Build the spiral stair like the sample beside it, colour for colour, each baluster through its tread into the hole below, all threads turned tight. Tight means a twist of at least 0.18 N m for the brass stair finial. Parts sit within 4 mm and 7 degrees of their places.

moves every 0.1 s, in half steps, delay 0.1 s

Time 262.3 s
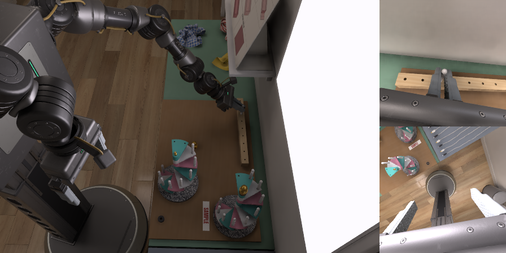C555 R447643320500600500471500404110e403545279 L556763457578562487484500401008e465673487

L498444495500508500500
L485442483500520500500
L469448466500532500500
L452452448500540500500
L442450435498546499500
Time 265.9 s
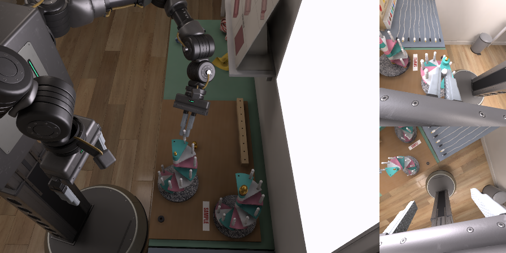C555 R447643320500600500471500404110e403545279 L493716391474562426406499533008e477644489

L500510500
L500510500
L500512500
L500512500
L500510500
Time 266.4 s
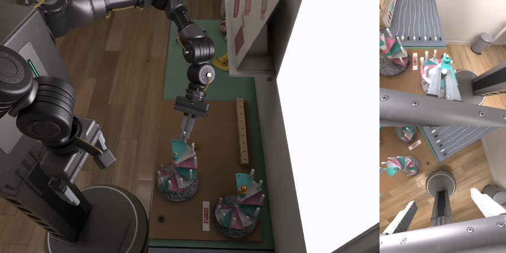C555 R447643320500600500471500404110e403545279 L493719391474562426406499533008e478645488

L500510500
L498510499
L497508501
hold
hold
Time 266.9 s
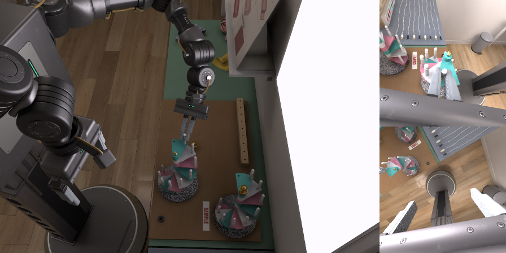C555 R447643320500600500471500404110e403545279 L493722391474562426406499533008e478646488

hold
hold
L498500499
hold
L497500501
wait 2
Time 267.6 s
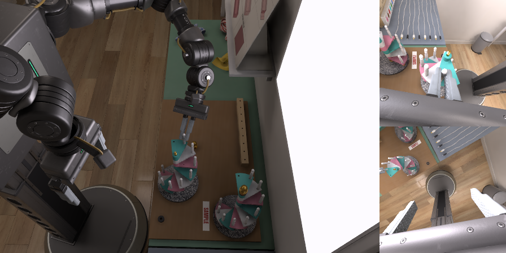C555 R447643320500600500471500404110e403545279 L492722391474562426405499533008e477646488

L497500501
hold
hold
hold
L497500501
hold
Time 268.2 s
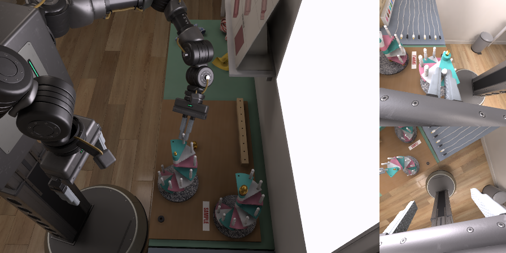C555 R447643320500600500471500404110e403545279 L492722391474562426405499533008e477646488

hold
hold
L500500500500500500516
hold
hold
hold
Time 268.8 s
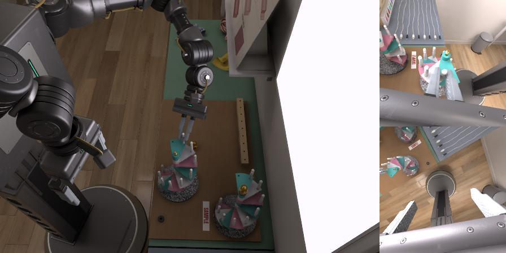C555 R447643320500600500471500404110e403545279 L492722391474562426405499533024e477646489

L500496504
L504488512
L508478523
L512470533503498499500
L513468527505494498500
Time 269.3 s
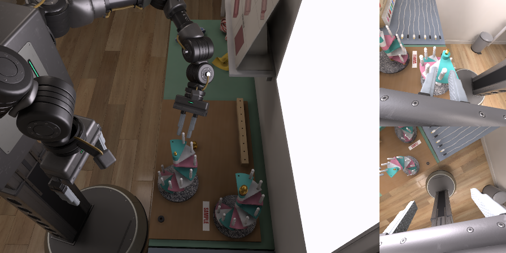C555 R447643320500600500471500404110e403545279 L493719395474562426405499532024e475643492

L507472505510490496500
L500478474515486495518
L494484441517486496500
L489488416519484497500e543492446
L486490402521478496500e556492421
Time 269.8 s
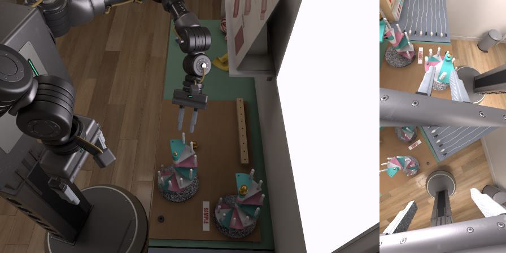C555 R447643320500600500471500404110e403545279 L494712389485571432402500522042e479640487

L482498396525476497500e564494396
L479510397527474498500e566494369
L475530403529472499500e560496352
L471546413530470499500e547508342
L470564425530470501500e529516337
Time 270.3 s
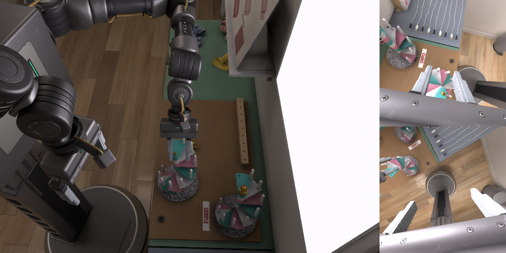C555 R447643320500600500471500404110e403545279 L488716362501586449400499498042e495640452

L469578438529472503500e512528347
L469588455528474505500e498538367
L468596468526476506500
L469600475524476505500
L470602479522476505500
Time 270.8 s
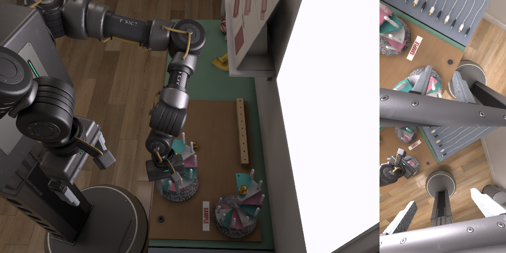C555 R447643320500600500471500404110e403545279 L480739348506596475404499473042e494652417

L469600481521478506500
L469600481522478509500
L471596482520480508500e449556423
L479584487517482507500
L490564494511486505500
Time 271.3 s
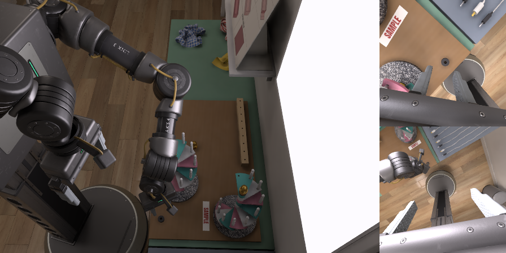C555 R447643320500600500471500404110e403545279 L472766343502600495411500454042e481668397

L496542498507492505500
L497524501
hold
L500500500
hold
